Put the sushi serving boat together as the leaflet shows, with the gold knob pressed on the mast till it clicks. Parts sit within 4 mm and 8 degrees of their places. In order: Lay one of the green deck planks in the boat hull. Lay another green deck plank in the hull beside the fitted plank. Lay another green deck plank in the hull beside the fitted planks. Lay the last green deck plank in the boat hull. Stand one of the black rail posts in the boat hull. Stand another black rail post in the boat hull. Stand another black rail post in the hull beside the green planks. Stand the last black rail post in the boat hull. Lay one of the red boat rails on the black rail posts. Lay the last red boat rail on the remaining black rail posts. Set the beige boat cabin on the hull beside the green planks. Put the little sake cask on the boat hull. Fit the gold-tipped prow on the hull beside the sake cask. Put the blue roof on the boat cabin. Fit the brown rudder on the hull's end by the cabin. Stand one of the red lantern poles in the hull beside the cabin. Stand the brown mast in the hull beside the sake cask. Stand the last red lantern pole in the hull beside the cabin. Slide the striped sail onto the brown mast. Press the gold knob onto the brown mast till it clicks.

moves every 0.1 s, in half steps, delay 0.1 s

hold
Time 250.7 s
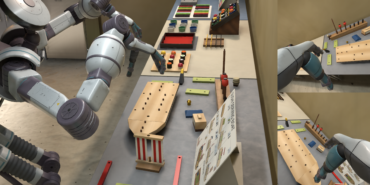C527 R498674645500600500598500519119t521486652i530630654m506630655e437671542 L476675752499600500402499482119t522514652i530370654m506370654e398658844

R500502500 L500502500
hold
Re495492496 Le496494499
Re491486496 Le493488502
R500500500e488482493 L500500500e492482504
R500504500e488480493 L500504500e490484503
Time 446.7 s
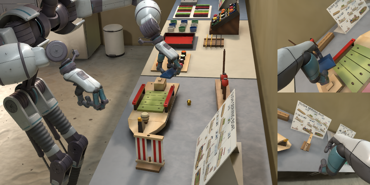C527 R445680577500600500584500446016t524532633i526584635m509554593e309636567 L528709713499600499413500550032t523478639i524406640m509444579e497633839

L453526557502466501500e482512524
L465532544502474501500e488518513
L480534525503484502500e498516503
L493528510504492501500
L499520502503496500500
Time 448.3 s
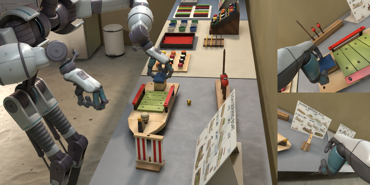C527 R445680577500600500584500446016t524532633i526584635m509554593e310636567 L518719725496600500404496526032t523478639i524406640m509444579e493638845

L500512500
L500512500
L500512500
L500500500
hold
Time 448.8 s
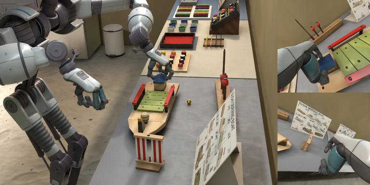C527 R445680577500600500584500446016t524532633i526584635m509554593e310636567 L518722725496600500404496526032t523478639i524406639m509444579e494640845

hold
L500500500
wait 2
Lt501487497i501512498
Lt501494499i501506499
Lt500500501i500501500
L500500500t500501501i500500501
Lt499500502i499499502
Lt499500502i500499503
Lt498501503i499499504
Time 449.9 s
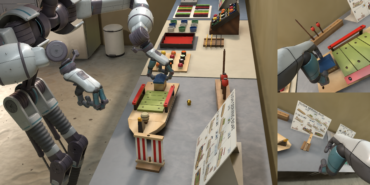C527 R445680577500600500584500446016t524532633i526584635m509554593e310636567 L518721725496600500404496526036t522481641i523404641m509444579e494640845

L500500500t498504507i499499506
Li499498505
Lt500500502m500501504
Lt501500500i500498501m500501508
L500498500t501500499i500499500m500502509
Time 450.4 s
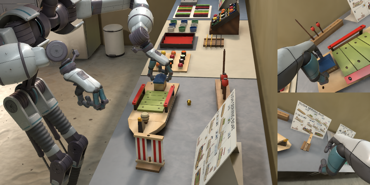C527 R445680577500600500584500446016t524532633i526584635m509554593e310636567 L518721725496600500404496526039t521483647i522401648m509445581e494640845

L500494500m500500508
L500492500m500500506
L500492500i500499500
L500492500
L500490500
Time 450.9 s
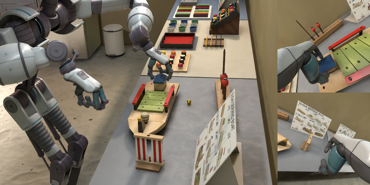C527 R445680577500600500584500446016t524532633i526584635m509554593e310636567 L518720725496600500404496526040t522484647i522400648m509446592e493639845

L500478500
L500458500
L502442501
L502436501e496468505
L500446500e498472503
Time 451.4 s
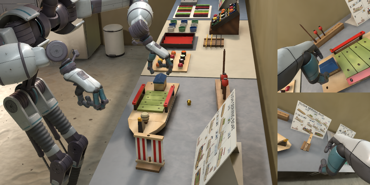C527 R445680577500600500584500446016t524532633i526584635m509554593e310636567 L518710725496600500404496526040t522484647i522400648m509446592e493636846

L500458500e498478503
L500476500
hold
hold
hold
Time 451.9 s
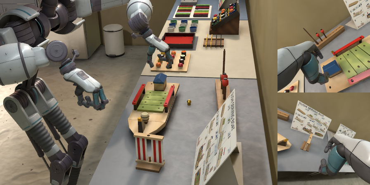C527 R445680577500600500584500446016t524532633i526584635m509554593e309636567 L518702725496600500404496526040t522484647i522400648m509446592e492631847

Lt500502501i500498501m500500502
Lt501508504i502491505m499498517
Lt501517506i505484507m498480543
Lt499522504i510477504m499443555
Lt499520501i509482500m501431540
Lt500512499m502455516
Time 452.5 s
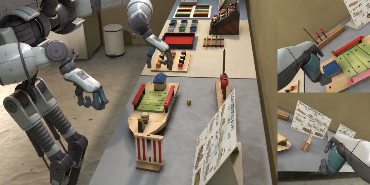C527 R445680577500600500584500446016t524532633i526584635m509554593e309636567 L518703725496600500404496526079t522501653i527380655m507424640e492632847

Lt500505499i502497499m502476501
Lm501490499
Li501497499
hold
hold
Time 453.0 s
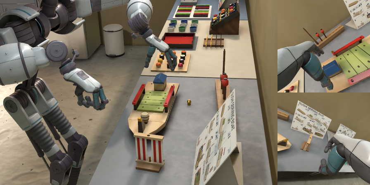C527 R445680577500600500584500446016t524532633i526584635m509554593e309636567 L518703725496600500404496526119t521513652i533372654m509370655e492632847

L513500502t500492502i500504501m500503500
L528500506t500488501i500507500m500507500
L546500509498498499500t500487501i500509500m500510500
L562502513t500489500i500507499m500510500
L579502518497496500500t500490500i500507499m500510500
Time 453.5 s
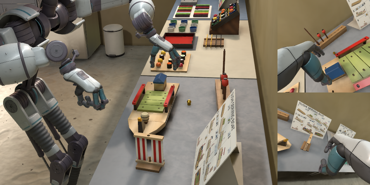C527 R445680577500600500584500446016t524532633i526584635m509554593e309636567 L525703726497600500403497526099t522500653i533382655m509379655e492632847

L592500520t500490500i500509500m500510500e496496505
L599498520497496498500t500489500i500510500m500511500e498494503
L603498521t500489500i500510500m500511500e501496498
L602500523497496498500t500491500i500510500m500511500e504500495
L602502523497496498500t500491500i500510500m500511500e506502492
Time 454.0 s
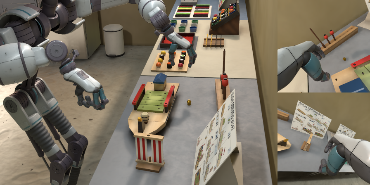C527 R445680577500600500584500446016t524532633i526584635m509554593e309636567 L550703731496600498403497523067t521484653i533397655m509396655e491631848

L603500521497496498500t500492500i500511500m500511500e509502487
L603500521498496496500t500502500i500501500m500501500e512502484
L601504522497496498500t500497499i500503499m500503499e514504481
L602506523497496498500t500501500i500502500m500502500e515504479
L601512522497494498500t500496500i500505500m500505500e518506471
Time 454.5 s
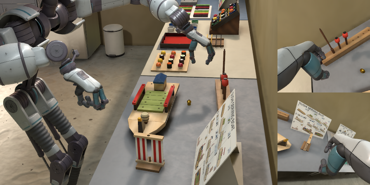C527 R445680577500600500584500446016t524532633i526584635m509554593e310636567 L576703737497600495402498520050t521477653i533406654m509406654e494632844

L600518519t500499500i501500500m501500500e521510468
L596528518498496496500t500491499i500503500m500503499e520514465
L584544517498496496500t500499500i500501500m500501500e520524465
L565546513498496496500t500499500e516522472
L540556510t500493499i500504500m500504500e514526478
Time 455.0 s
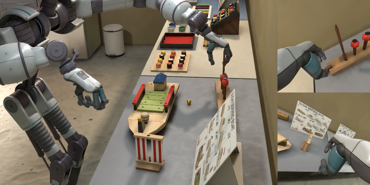C527 R446680577500600500584500446016t524532633i526584635m509554593e309636567 L601710742498600493401499516041t521472653i533410654m509410654e500634835

L518548503498498499500t500501500i500501500m500501500e507522488
L506530499e501512496
L500514500
L497514500
hold
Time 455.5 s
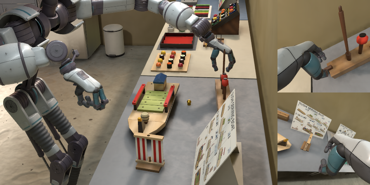C527 R445680577500600500584500446016t524532633i526584635m509554593e310636567 L604719742498600493401499515041t521473653i533411655m509411654e502639832

hold
hold
hold
L500508500t500497500i500503500m500503500
L503516500t500496500i500505500m500504500
L503528500t500496500m500504500
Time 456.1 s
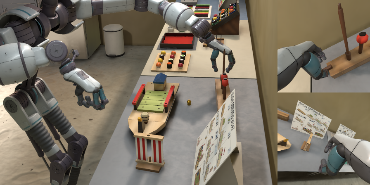C527 R445680577500600500584500446016t524532633i526584635m509554593e309636567 L604720742499600493401500515038t521472653i533413655m509413654e502639832

L501534498500502500500t500496500i500505500m500504500
L500540500t500497500i500505500m500504500
L500536500t500497500i500505500m500504500
L500528500500500500500t500497500i500505500m500504500
L500522500t500496500i500505500m500504500
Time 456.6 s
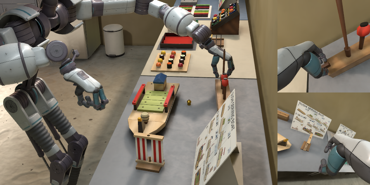C527 R445680577500600500584500446016t524532633i526584635m509554593e310636567 L605729742498600493401499516026t522467653i533421655m509419654e502643830

L500512500t500496500i500505500m500504500
L500504500t500496500i500505500m500504500
Lt500496500i500505500m500504500
Lt500496500i500505500m500504500
Lt500495500i500506500m500505500
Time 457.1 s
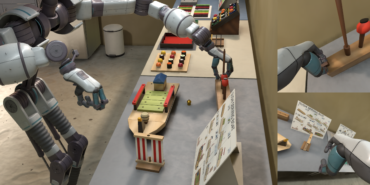C527 R445680577500600500584500446016t524532633i526584635m509554593e309636567 L605731742498600493401499516014t522462653i534428655m509426654e502645829

Lt500495500i500500499m500505500
Lt499500500m500505500
Lt500494498i499505498m500501499
Lt501485496i498511498m499505497
Lt502477492i498514496m499508495
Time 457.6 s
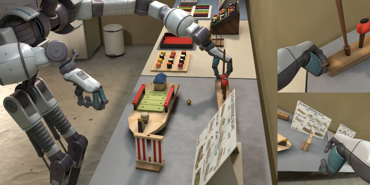C527 R445680577500600500584500446016t524532633i526584635m509554593e309636567 L605731742498600493401499516010t522461653i534430655m509429655e502645829

Lt502475492i497514495m499510495
hold
hold
L499488502e500488503
L499470502e498480506
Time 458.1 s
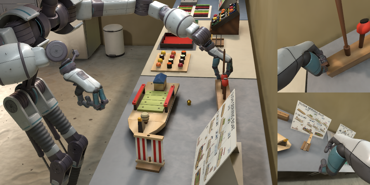C527 R445680577500600500584500446016t524532633i526584635m509554593e309636567 L605731742498600493401499516008t521459653i533430655m509430654e502645829

L499446502e499474509
L494430501e495470514
L467428501502502501500e486470529
L438434500502504501500e475470544
L410456504503504500500e467478555
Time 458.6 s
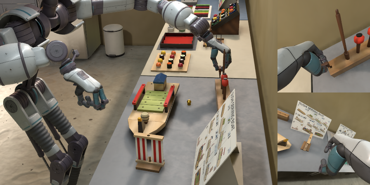C527 R446680577500600500584500446016t524532633i526584635m509554593e310636567 L601716742498600493401500517008t521459653i533431655m509430654e501638833

L396472503503504500500e463484557
L386490503502504501500e461492556
L386494501503504502500e463496554
L386500501503504502500e466498547
L386500501503506502500e465500544
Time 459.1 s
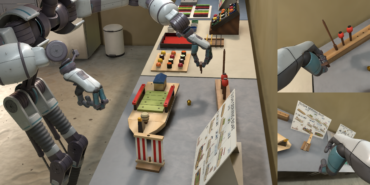C527 R445680577500600500584500446016t524532633i526584635m509554593e309636567 L573710743500600496402500520008t521459653i533431655m509430654e491634848

L387496502502506501500e464498538
L384506502503504502500e467502538
L384508502503504502500e470506530
L386514501503506502500e473508527
L391516500e475504524
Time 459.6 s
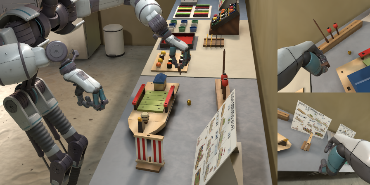C527 R445680577500600500584500446016t524532633i526584635m509554593e310636567 L544711744500600498403500524008t521459653i533431655m509430654e482635858

L396530500503504502500
L424544502503504502500
L457556501
L484552501
L496538499
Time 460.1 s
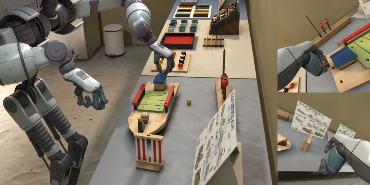C527 R445680577500600500584500446016t524532633i526584635m509554593e309636567 L524721744499600500404500527008t521459653i533431655m509430654e478639862

L501522498
L500512500
L500504500
hold
hold
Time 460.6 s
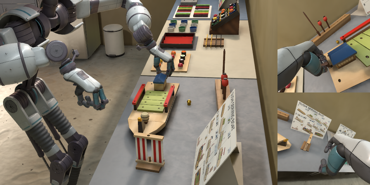C527 R445680577500600500584500446016t524532633i526584635m509554593e310636567 L524725744499600500404499527008t521459653i533431655m509430654e479641862

hold
L498502499
L498504496497500500500
L496506495496500502500
L496508495495500504500
L496510495496500502500
L498510496
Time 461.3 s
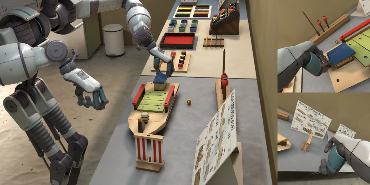C527 R445680577500600500584500446016t524532633i526584635m509554593e310636567 L524726743498600497404498527008t521459653i533431655m509430654e479641862

L500510497e505500494
L500512500e504498495
L500512500
L500514500
L500512500
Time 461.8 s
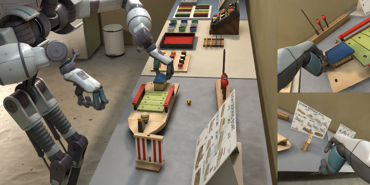C527 R445680577500600500584500446016t524532633i526584635m509554593e310636567 L523729742497600497404498527008t521459653i533431655m509430654e479642861

L500512500
L500512500
hold
L500500500
hold
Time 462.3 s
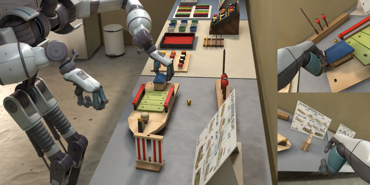C527 R445680577500600500584500446016t524532633i526584635m509554593e310636567 L523731742498600496404499527008t521459653i533431655m509430654e480643861

L500500500
hold
hold
hold
Lt502486496i499508497m500506497
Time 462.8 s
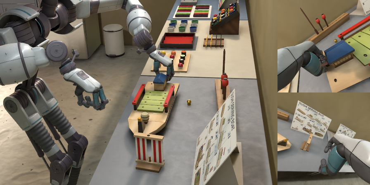C527 R445680577500600500584500446016t524532633i526584635m509554593e309636567 L523731742498600497404499527008t521459653i533431655m509430654e480643861

Lt500498500i500501500m500501500
Lt500501500i500499500m500499500
hold
Lt500500499i500499500
Li500499500m500499500
